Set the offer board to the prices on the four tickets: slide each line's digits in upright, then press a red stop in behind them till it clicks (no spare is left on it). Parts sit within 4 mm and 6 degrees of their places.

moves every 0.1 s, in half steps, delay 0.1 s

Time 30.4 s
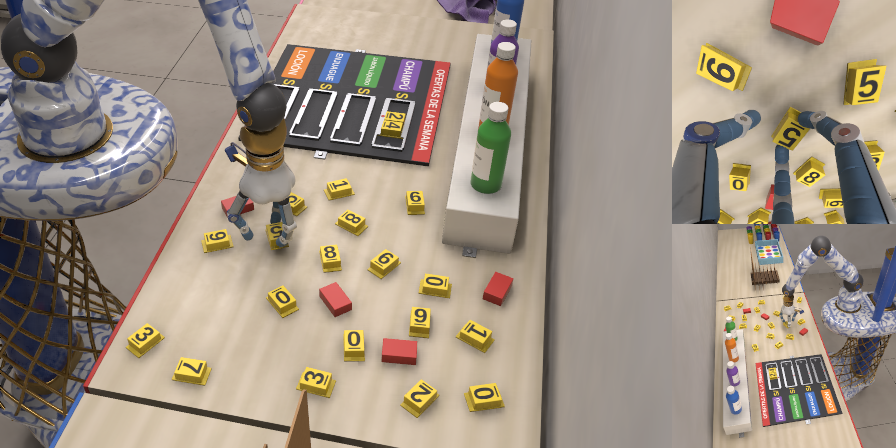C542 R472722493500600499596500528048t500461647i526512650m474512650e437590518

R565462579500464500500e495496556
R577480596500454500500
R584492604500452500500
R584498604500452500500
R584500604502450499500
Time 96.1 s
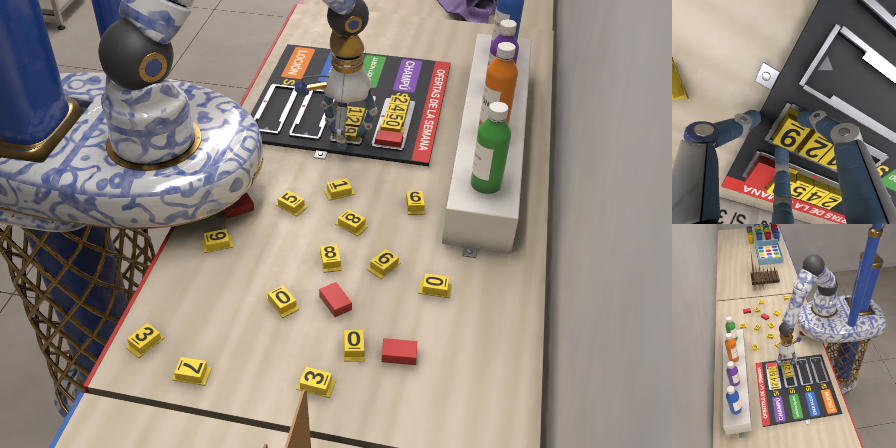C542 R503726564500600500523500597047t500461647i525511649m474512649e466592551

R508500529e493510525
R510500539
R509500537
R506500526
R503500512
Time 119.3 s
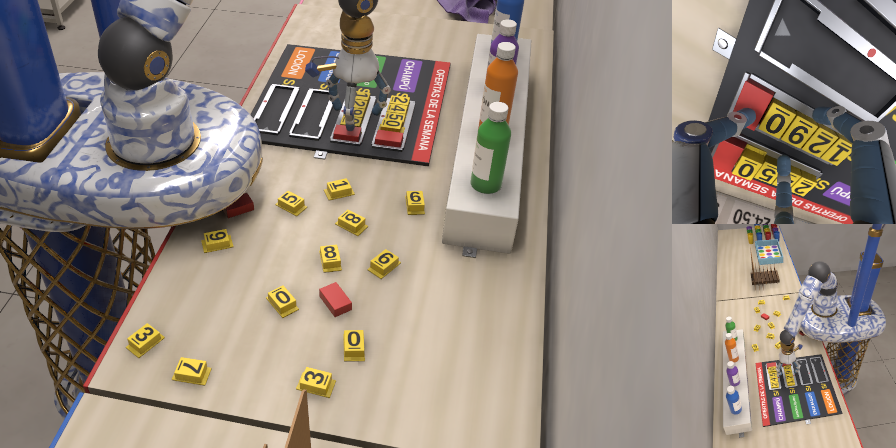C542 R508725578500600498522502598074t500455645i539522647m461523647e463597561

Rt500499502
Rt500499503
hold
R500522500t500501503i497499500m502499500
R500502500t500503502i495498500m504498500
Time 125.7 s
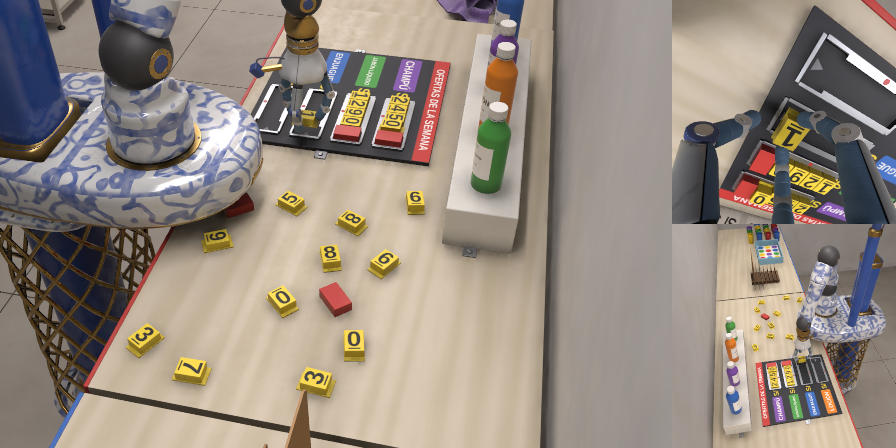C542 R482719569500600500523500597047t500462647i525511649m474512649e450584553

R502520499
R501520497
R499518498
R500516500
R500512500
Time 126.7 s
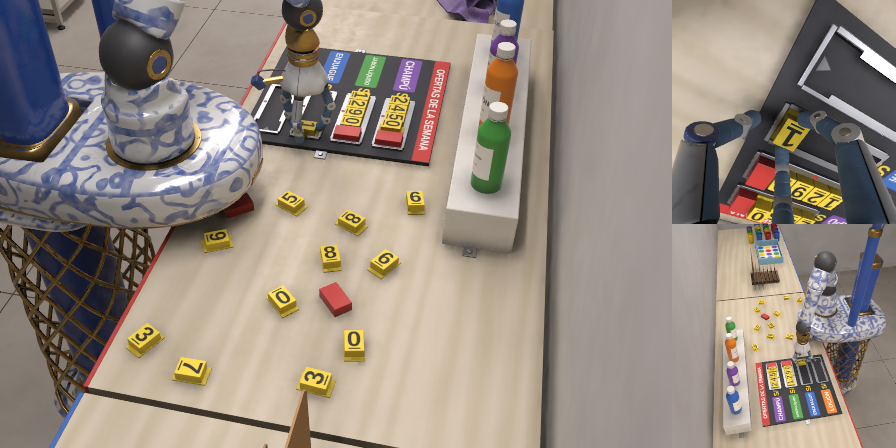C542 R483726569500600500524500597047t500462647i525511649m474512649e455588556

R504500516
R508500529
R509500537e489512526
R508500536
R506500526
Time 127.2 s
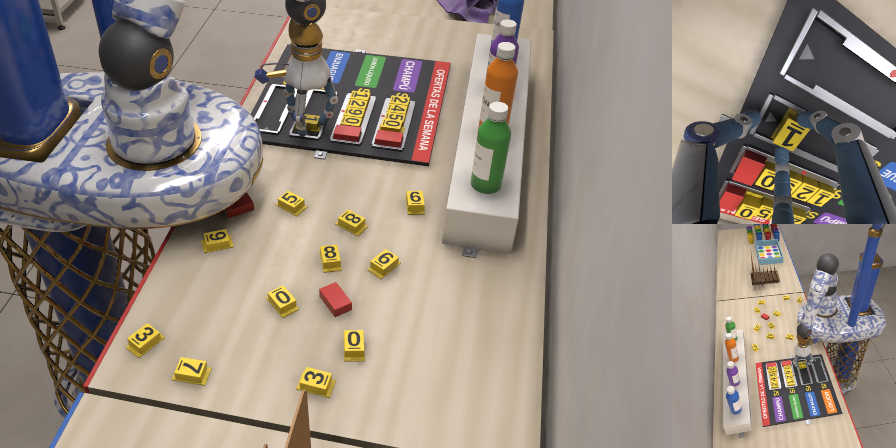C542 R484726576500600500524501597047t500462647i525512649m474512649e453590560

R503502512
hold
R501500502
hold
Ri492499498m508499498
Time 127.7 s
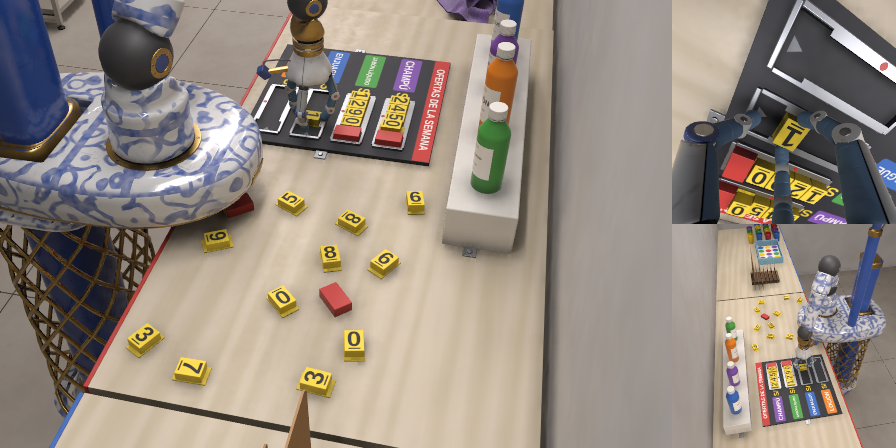C542 R485726578500600500524500597047t500462647i525512649m474512649e452590561

Ri497500499m503500499
R499498498i501500500m499500500
Rt500498500i501501500m499501500
R500494500t500497500i501501500m498501500
R501480497t500496500i502502500m498502500
R503466492500498500500t500494500i505504499m495504499
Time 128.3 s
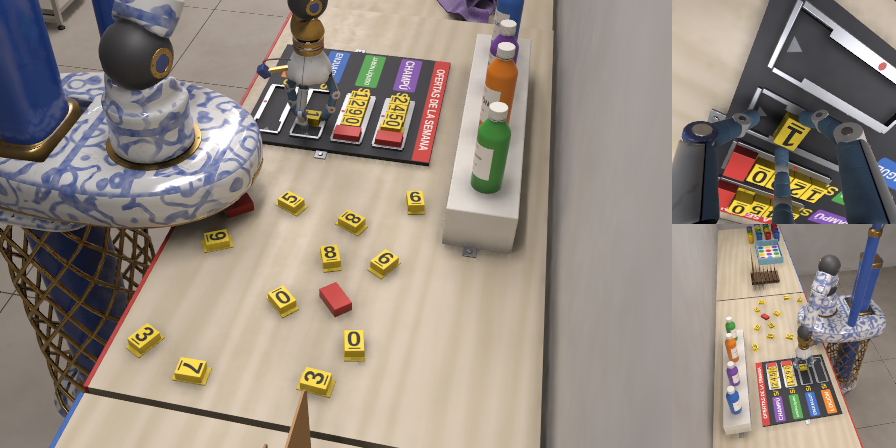C542 R485724578499600500524500597052t500459647i528513649m472513649e451589560

R510462468500490500500i508506498m493506498
R521468437500484500500t500498500i506506498m494506498
R534480406500474500500t500501500i503504499m497504499
R540492388500466500500t500503500m500502499
R543498378500464500500t500504500
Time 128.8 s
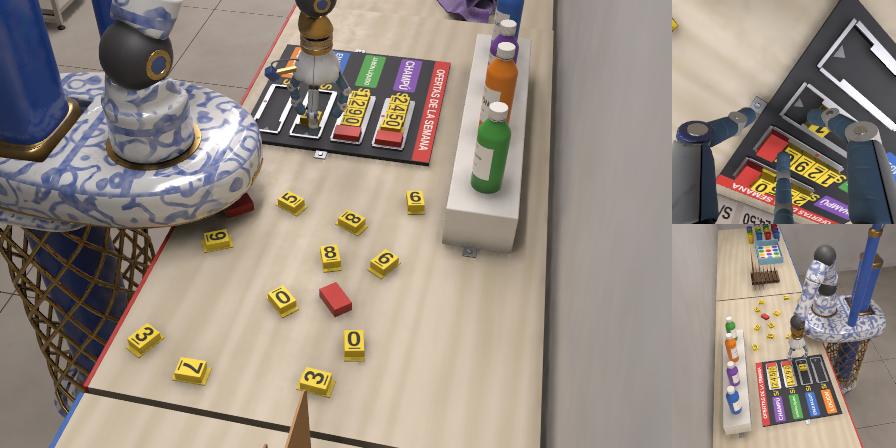C542 R491717560500600500506500600065t500456647i534519647m466519647e455583546

R542500377500464500500t500505500
R543500378500462500500i499500500e536498431
R543500378500462500500e533502432
R543500378500462500500
R542500377499462498500
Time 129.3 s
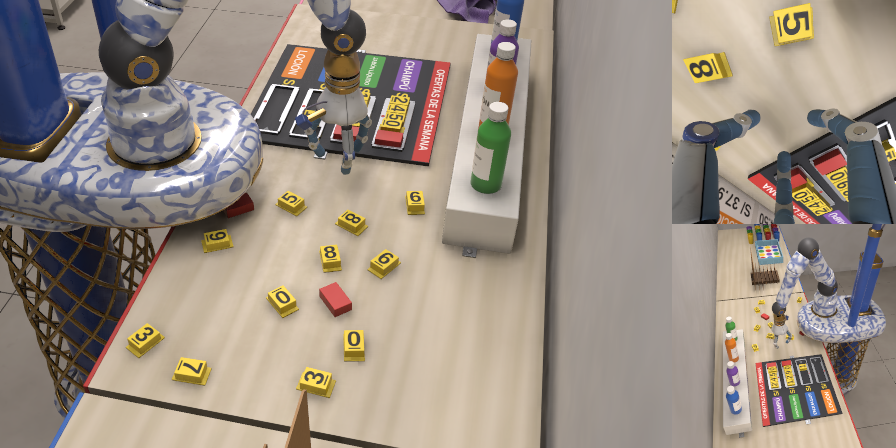C542 R503717528499600501473499596062t500461647i533519647m466520647e465583526

R544500376499464498500
R543500378497464499500
R543500378498464501500
R543500380499462498500
R541500384499464498500e517522432
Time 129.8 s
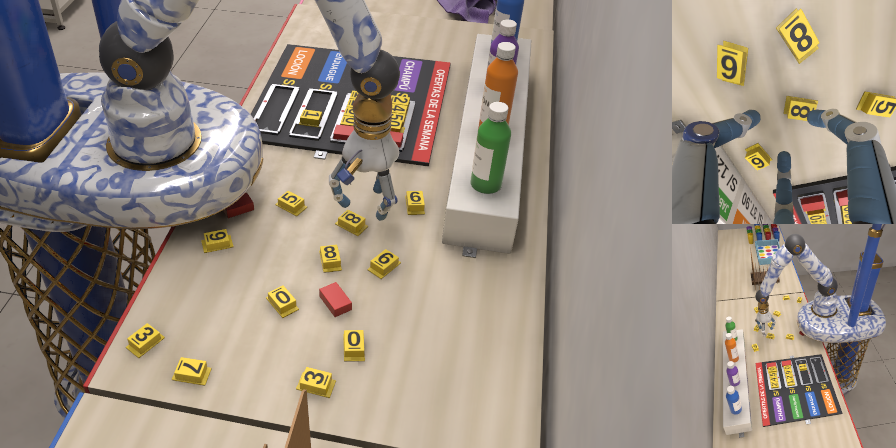C542 R515717495500600500442499582061t500461647i533519647m466520647e471587506

R536502394499466498500e515524442
R528508421499474498500
R519514447499484498500
R511512474500492500500e508514473
R504508490e500508480
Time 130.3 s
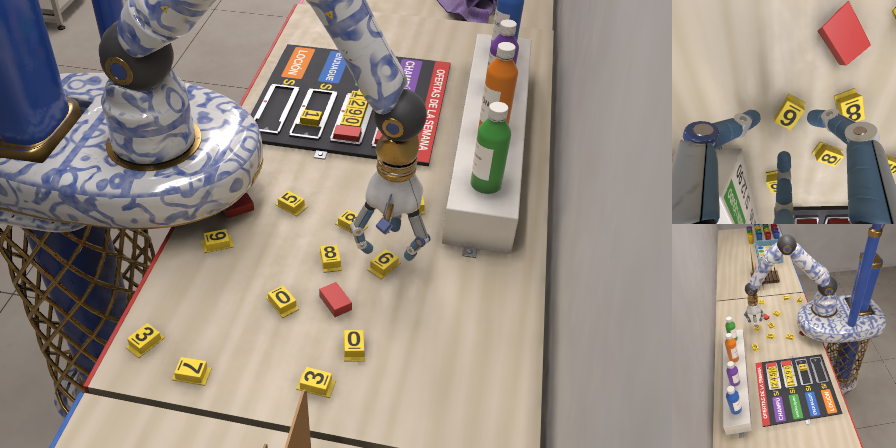C542 R521720477500600501427499568061t500461647i533519647m466520647e474593494

Re499502492
R500500500499500498500
hold
hold
R501514497498502501500
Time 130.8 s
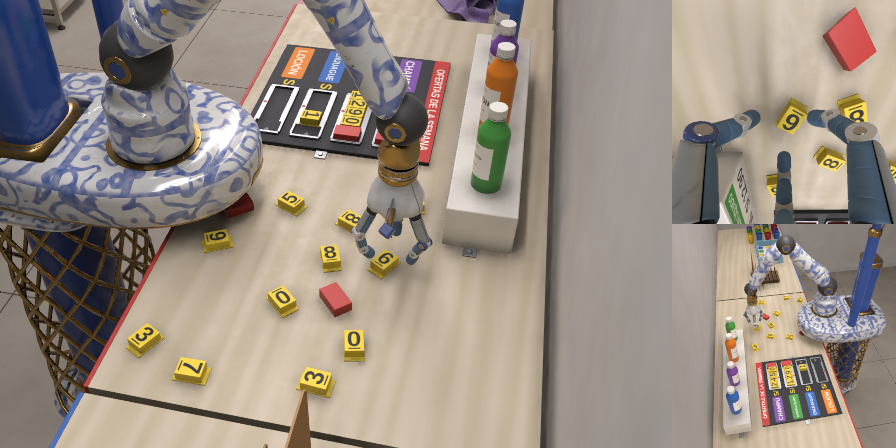C542 R521720476500600500427500568061t500461647i533519647m466520647e474593493

R503528497
R503536497500502500500
R501534497
R500524500e508516484
R500514500e502508484
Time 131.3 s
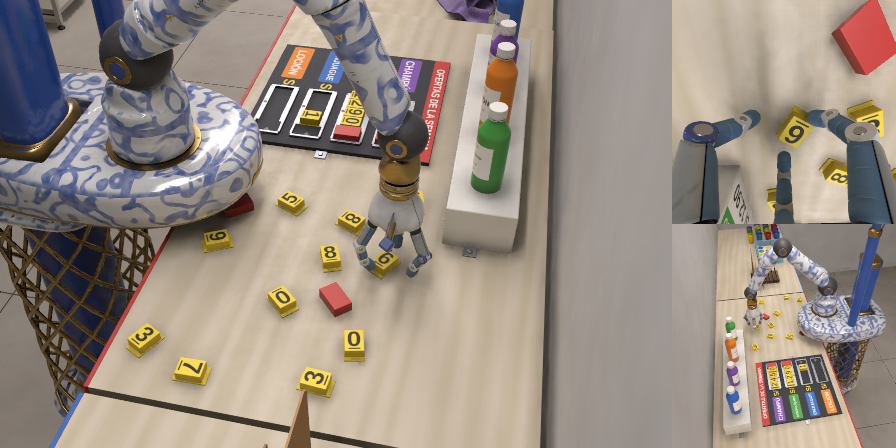C542 R522728476500600500428500569061t500461647i533519647m466520647e478598490

hold
hold
hold
Ri492495501m508495501
hold
Ri491495500m508495501
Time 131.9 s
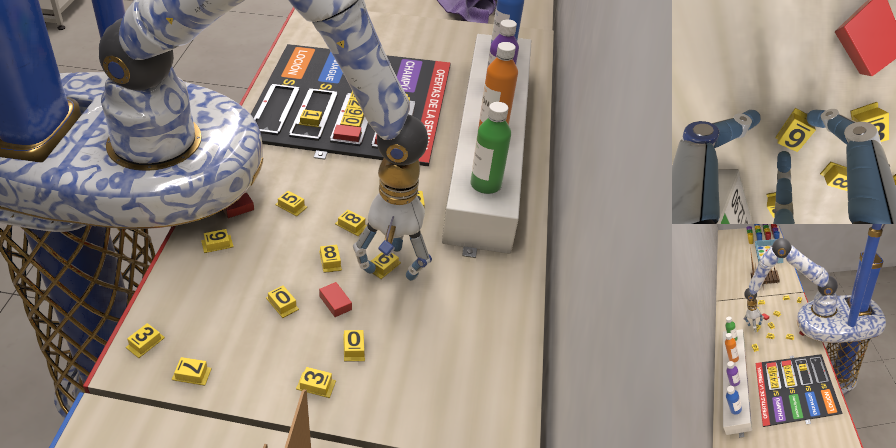C542 R522729476500600500428500569057t500461647i530517648m470518647e478598489

Ri490494499m510494500
Ri489494499m510495499
Ri489495498m512495498
Ri487497497m513496497
Rm513497497
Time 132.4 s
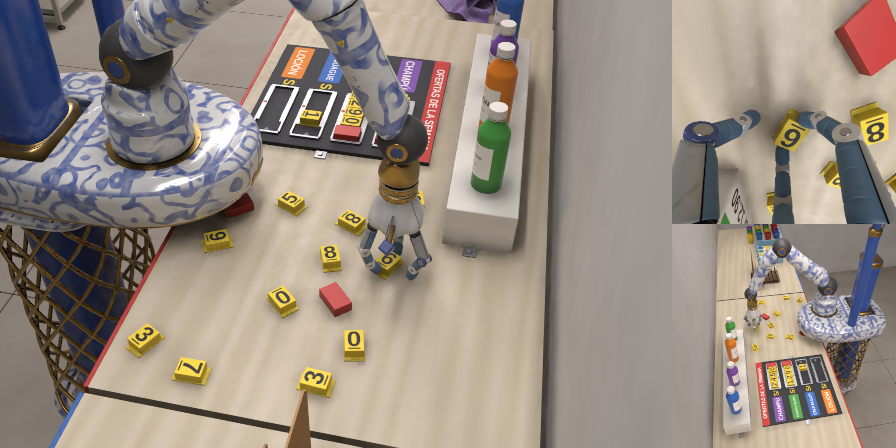C542 R522728476500600500428500569047t500461647i525511649m474512649e478598489

hold
Rm512498497
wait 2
R498484505
R495464513500504500500
R484450539500510500500
R473448565500518500500
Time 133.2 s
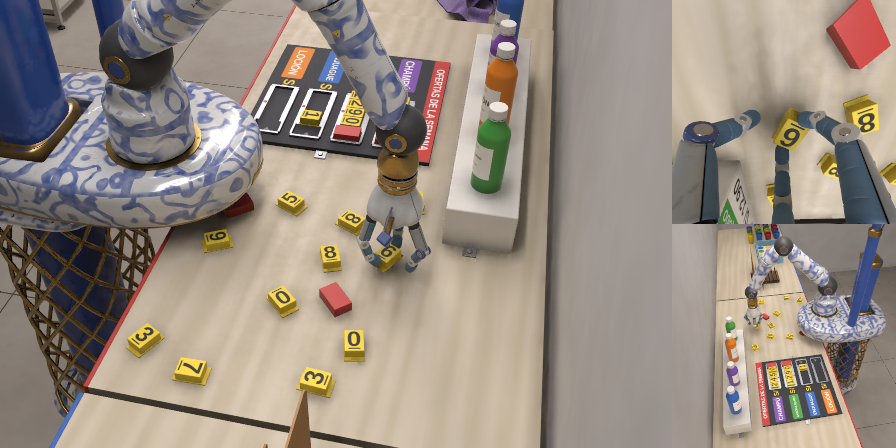C542 R520722479500600500430500571047t500461647i525511649m474512649e475593492

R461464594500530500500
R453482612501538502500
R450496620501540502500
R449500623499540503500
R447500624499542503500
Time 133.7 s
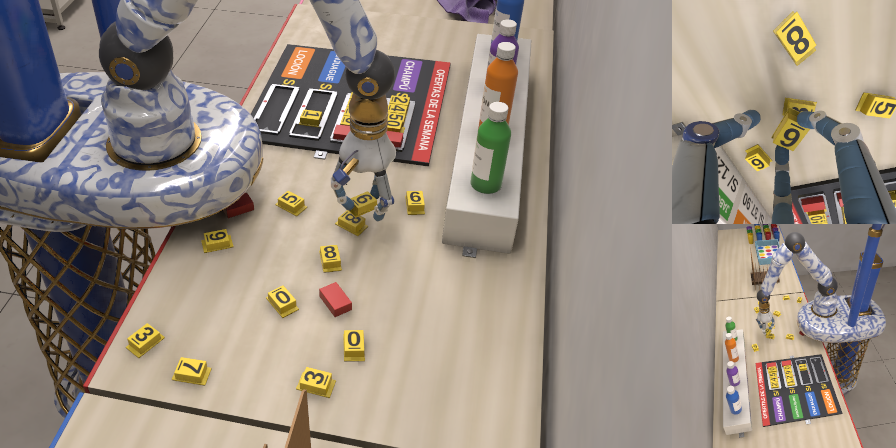C542 R508717508500600499456501590047t500461647i525511649m474512649e468584511

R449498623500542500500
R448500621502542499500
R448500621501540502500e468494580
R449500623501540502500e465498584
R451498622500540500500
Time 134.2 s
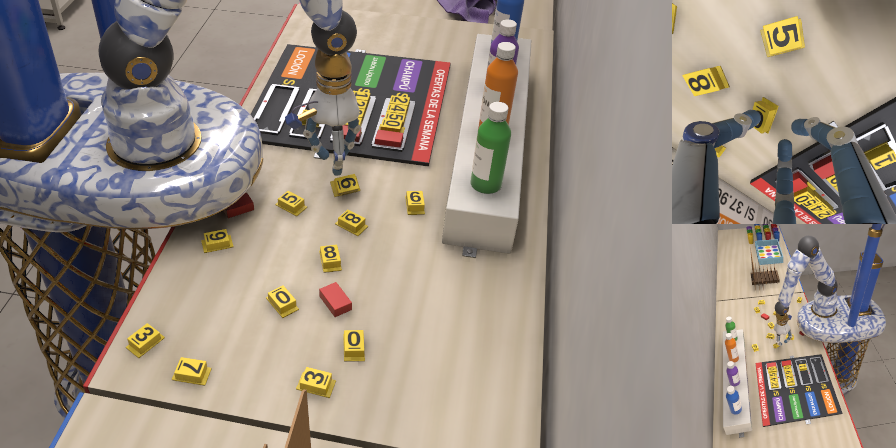C542 R495717540500600499492501600033t500461647i514510646m485510646e460581533

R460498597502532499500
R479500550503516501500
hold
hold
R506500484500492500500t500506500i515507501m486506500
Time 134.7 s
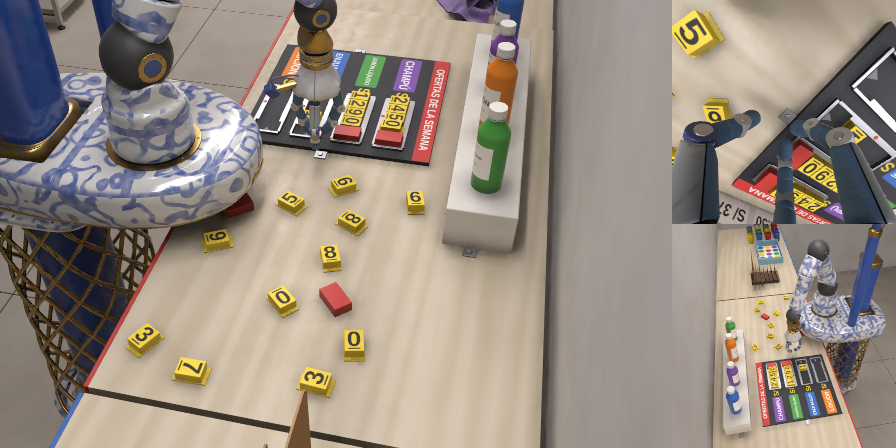C542 R489717553500600500507500600032t500461647i513510646m486510646e456581540

R515500468500482500500t500501500i520509501m481509500
R529500445500472500500t500499500
R539498427500462500500i510505500
R542498418500456500500
R540500419500456500500
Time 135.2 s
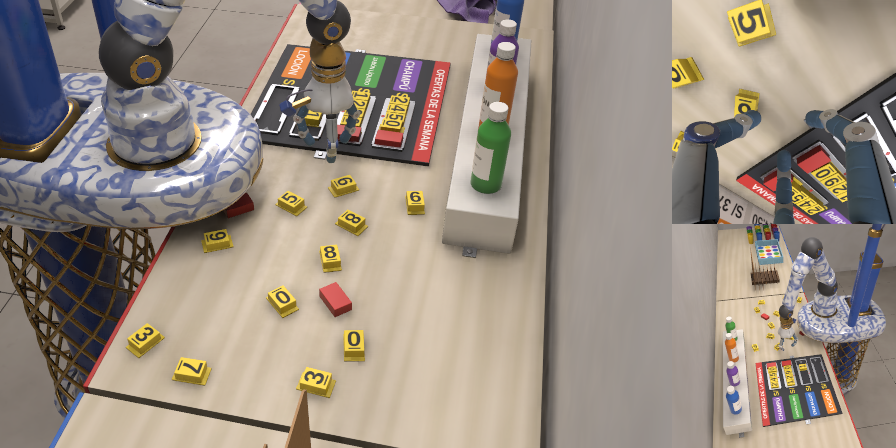C542 R497717538500600500479500598060t500462647i533519647m467519646e462582530

R532504437500466500500
R524508458500478500500
R510508478500488500500
R504506490
hold
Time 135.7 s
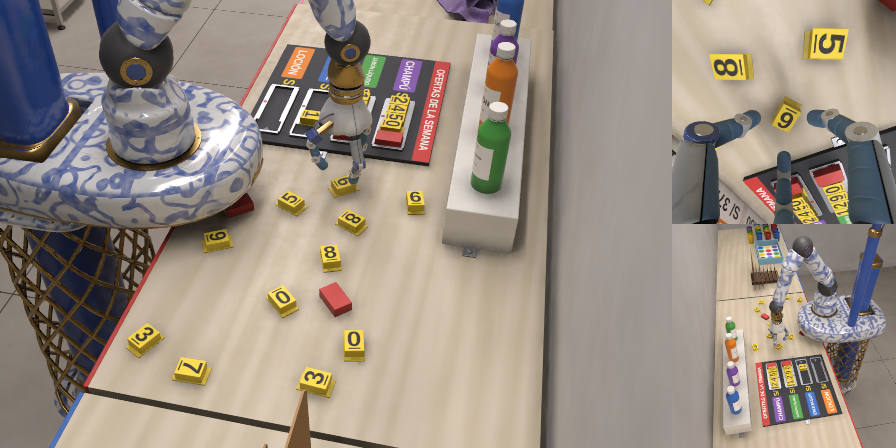C542 R502719528500600500461500592060t500462647i533519647m467519646e466583523

hold
hold
R506516493500498500500
R512534486500496500500
R511542489
R503540497
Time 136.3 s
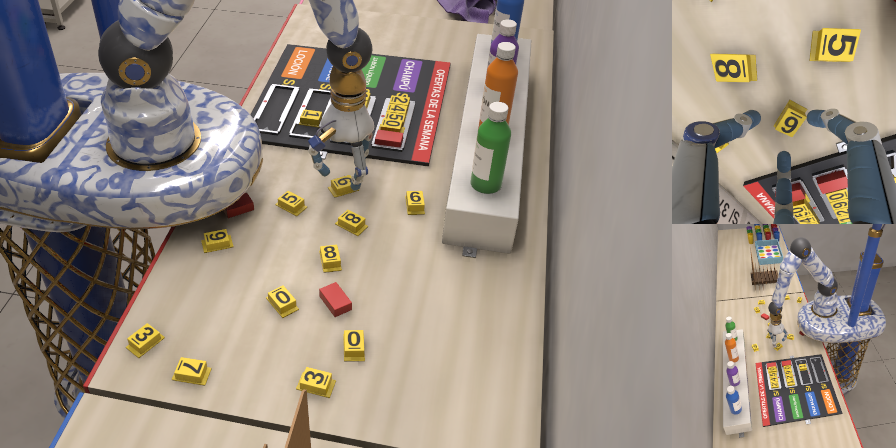C542 R504724526499600500460500592060t500462647i533519647m467519646e472587522

R499528498
R500514500
R500504500
hold
hold
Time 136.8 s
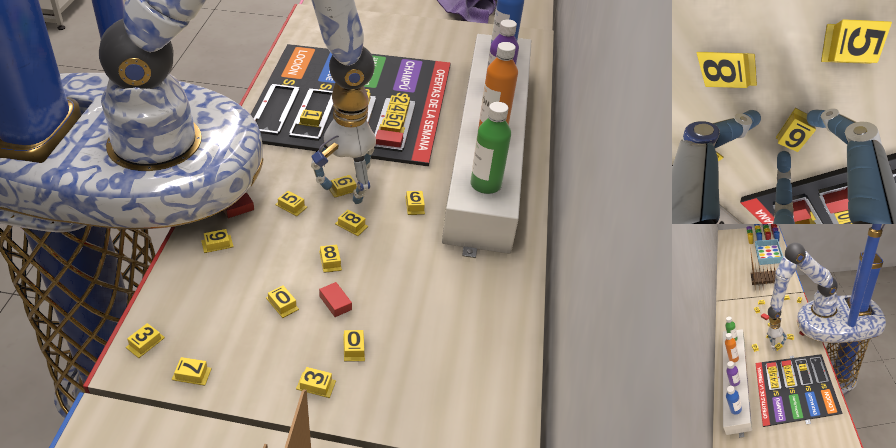C542 R504729526500600500460500592060t500462647i533519647m467519646e475590522

Ri492496501m507496502
hold
Ri492495501m508495501
Ri490494499m510494499
Ri490494499m511494498
Ri489495498m512495498
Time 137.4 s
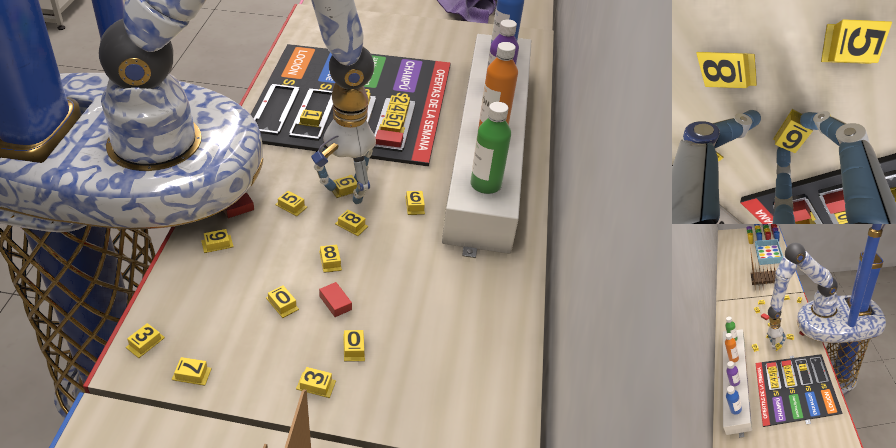C542 R504729526500600500460500592049t500462647i526513648m474513648e475590522

Ri488497498m512497498
hold
hold
hold
R499484503
R495466509500502500500
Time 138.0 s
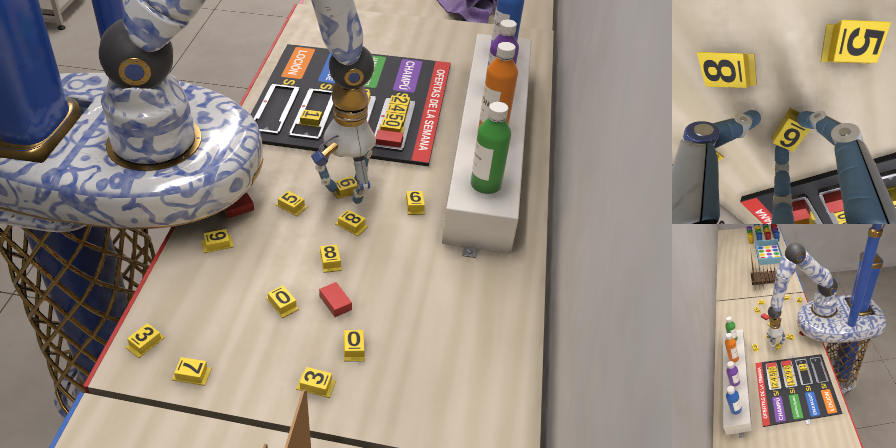C542 R504727526500600500460500592047t500462647i525511649m474512649e474589522

R484450528500510500500
R474448552500520500500
R464464575500532500500
R457482589500540500500e456486566
R453494595500542500500
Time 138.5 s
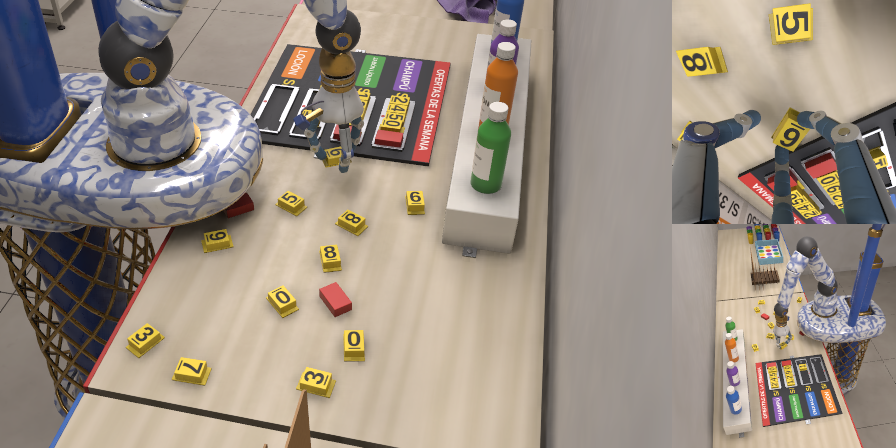C542 R497718541500600500480500598047t500462647i525511649m474512649e461582532

R452498598500542500500
R454500593500542500500
R458500587501538502500
R464500571501532502500
R473500555500524500500
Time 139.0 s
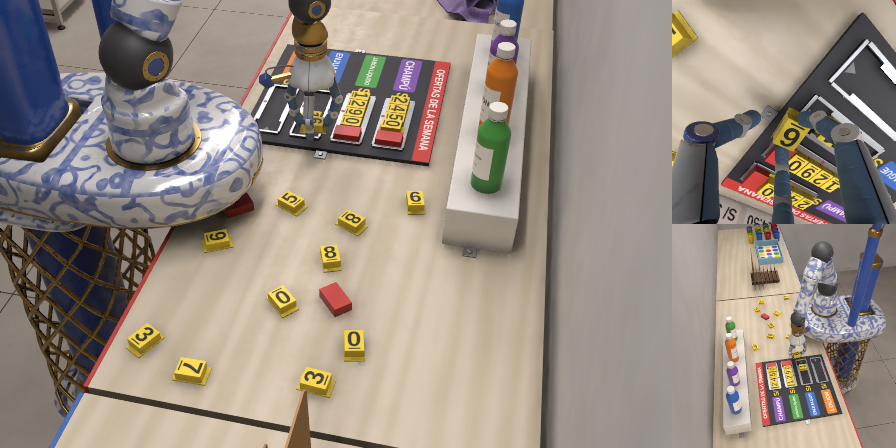C542 R485717564500600500515500599047t500462647i525511649m474512649e452582547

R482506536500516500500
R491510519
R498510505503504501500
R500506500
R500504500
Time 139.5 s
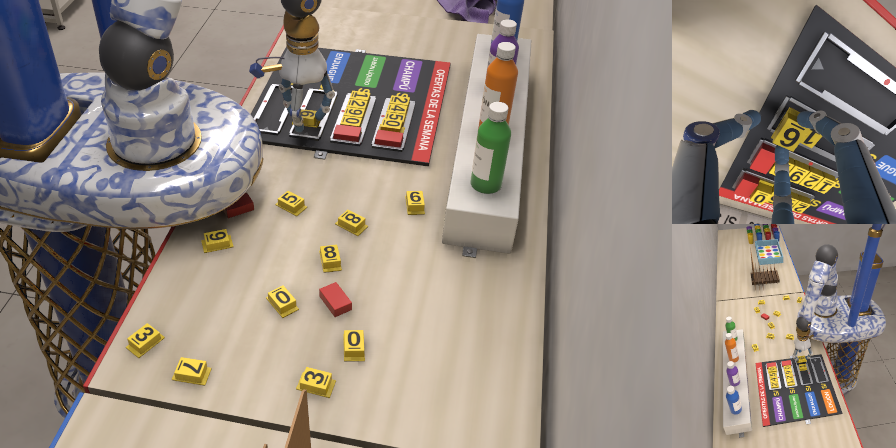C542 R482719569500600500524500597047t500462647i525511649m474512649e451584551

hold
hold
hold
R500506500
R500514500
R500520500
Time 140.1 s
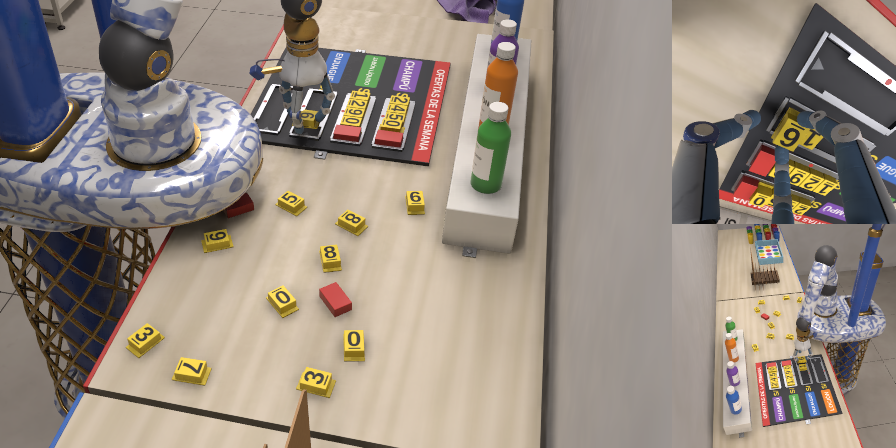C542 R482721569500600500523500597047t500462647i525511649m474512649e452585552

R500522500
R500520500
R500516500
R500510500
R500506500
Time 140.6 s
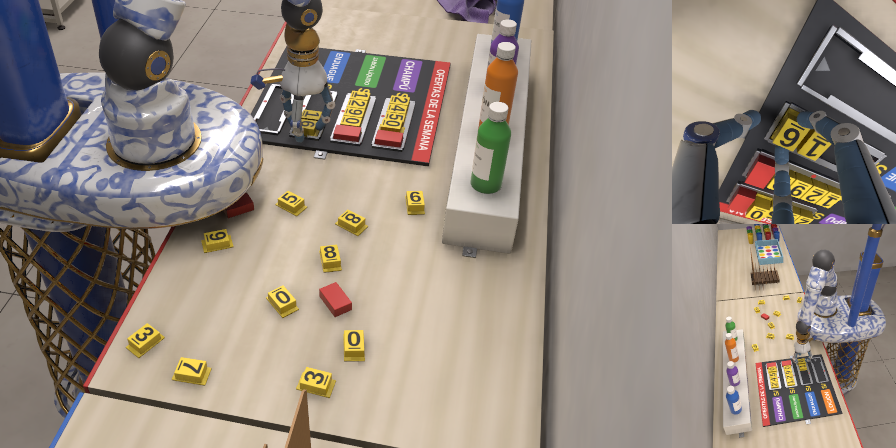C542 R482726569500600500523500597047t500462647i525511649m474512649e456588554

hold
R500502500
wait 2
R500500506
R504500516
R508500529
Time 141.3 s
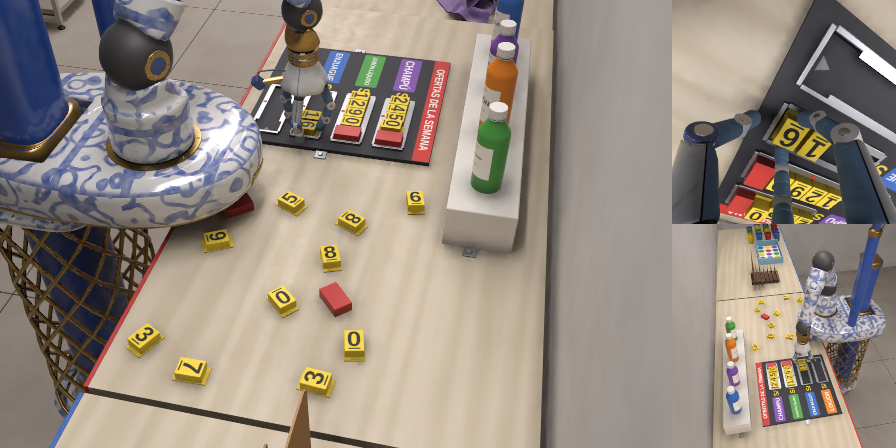C542 R483726571500600501523500597047t500462647i525511649m474511649e456588554

R511500541
R509500537
R506500526
R503500512
hold
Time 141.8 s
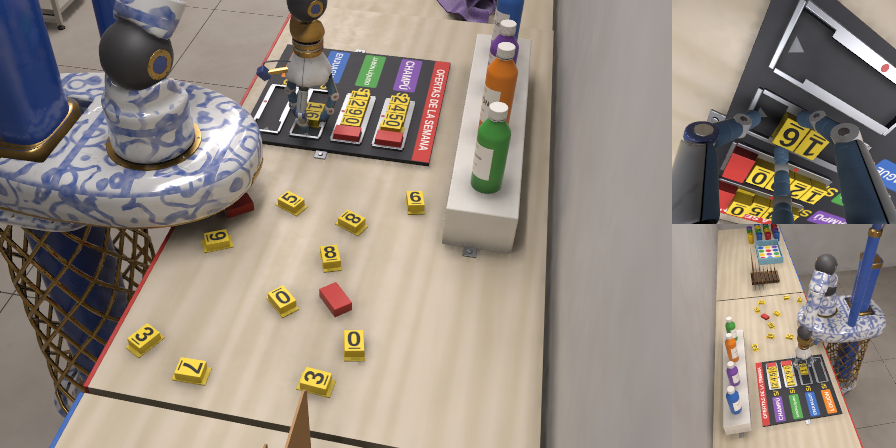C542 R485726578500600500523500597047t500462647i525511649m474511649e455590558

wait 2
Ri494499499m506499499
R500498500i500499500m501500500
Rt500499500i501501500m499501500
R500494500t500498500i501501500m499501500
R499480498t500497500i501502499m498501499
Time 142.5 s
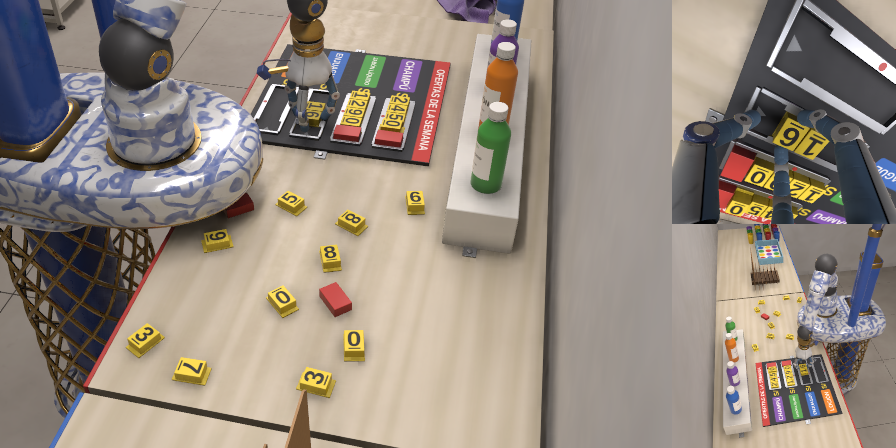C542 R485725578500600500523500597050t500461647i527511650m472512650e455590558

R501466491t500496500i502502499m498502499
R508462466500504500500t500493500i507506498m493506498
R515466437498508501500t500495500i509507498m492507498
R522480406498514501500t500499500i506506498m495506498e502478454
R524494386500518500500t500502500i502503499m499503499e516484450
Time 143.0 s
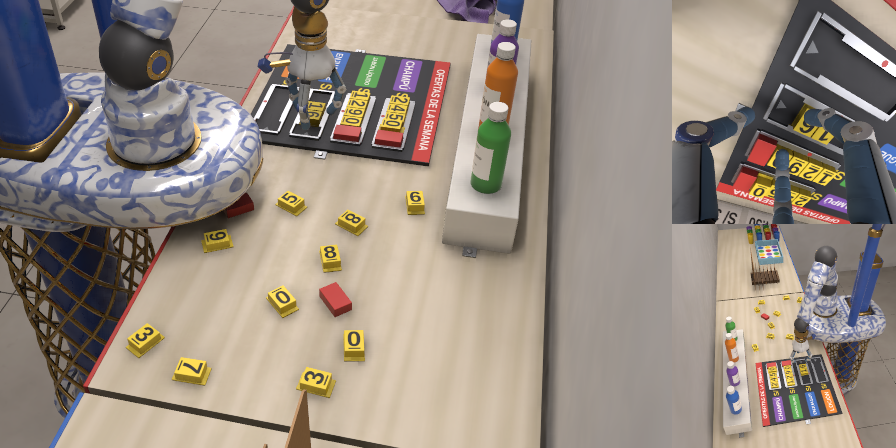C542 R488717566500600500529500596066t500454647i534518647m466518647e452583549

R527500376500520500500t500504500
R529500376500520500500t500504500
R527500376498520501500t500505500i499500500
R527500378497520499500
R527500378497520499500
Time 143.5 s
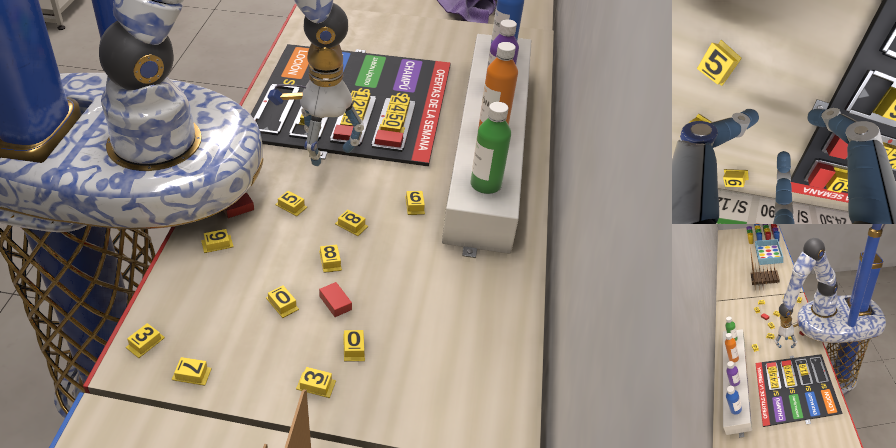C542 R495717534500600501546500589063t500460647i534519647m466519647e460581533

R527500378500518500500
R525500383500518500500
R524502395498518501500
R519508421497514499500
R513514447497510499500
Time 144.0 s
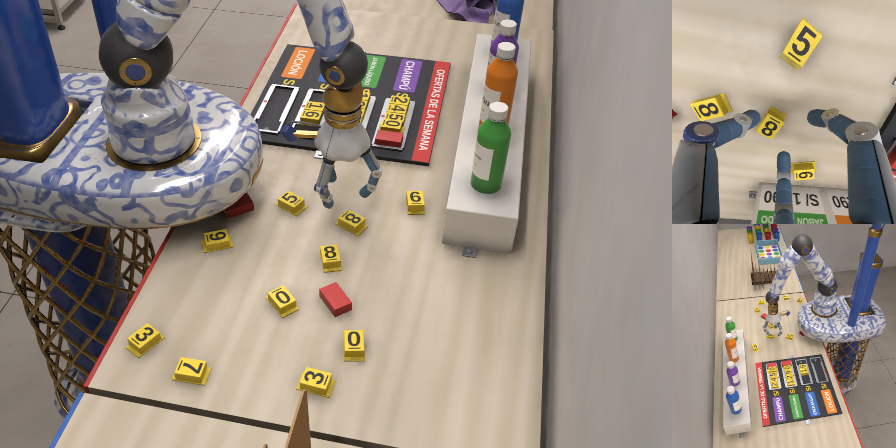C542 R502718506500600501559500581062t500461647i534519647m466519647e466583518

R506512472
R502508490
hold
R500500500500500500500
hold
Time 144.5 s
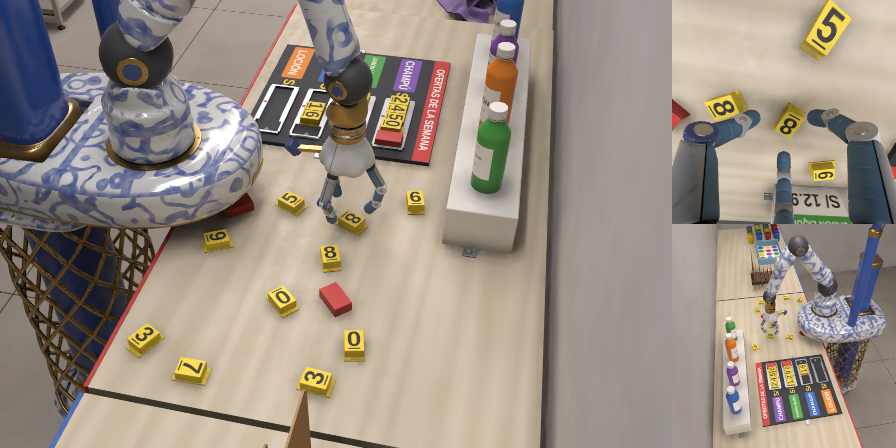C542 R503720502500600500561500580062t500461647i534519647m466519647e469585516

R500500500
R502502499
R504516494500502500500
R506528489500504500500
R504536490
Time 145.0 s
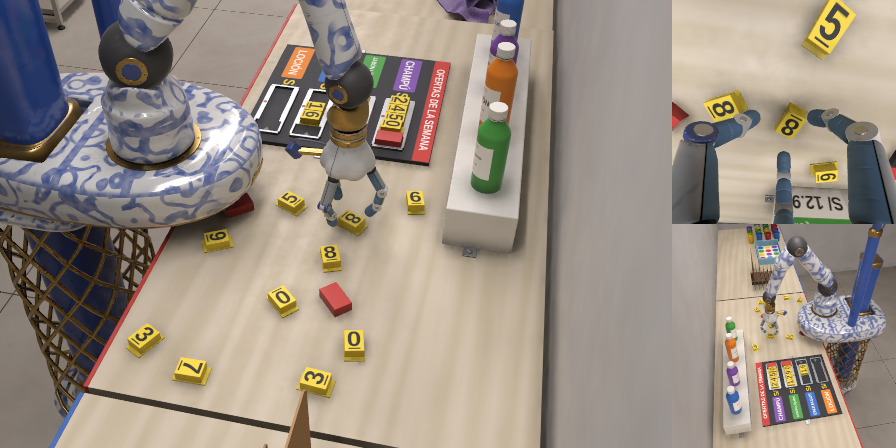C542 R503723501500600500562500579062t500461647i534519647m466519647e472587515

R502536495
R500524500
R500512500
hold
hold
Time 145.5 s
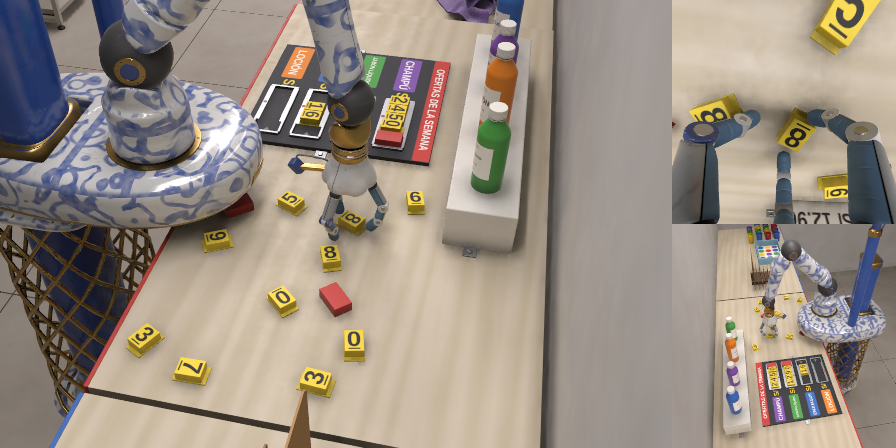C542 R504729500500600500562500578062t500461647i534519647m466519647e476590512

hold
Ri492496501m508496501
R500500500
Ri491495501m509495501
Ri490494500m510494500
Ri490494499m510494499
